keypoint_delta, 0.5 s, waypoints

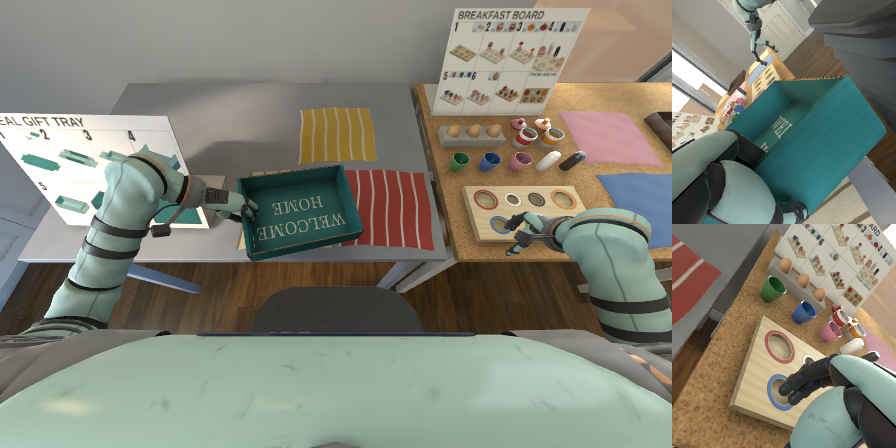R 411 491 196, -5 99 -11, 39 12 91, 62, tips 13 2 104, 18 76 105, 4 78 105. L -209 472 237, 10 99 2, -98 11 -16, 4, tips 13 -30 104, 18 -47 106, 3 -46 104. Base. Head 0 60. Camera 1403, 0 90 43, 100 0 0

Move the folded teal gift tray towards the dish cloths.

R465499509514505510497498507t500502501i500498501m500498500 L502503529504500502493501510t504480492i499514494m501507496
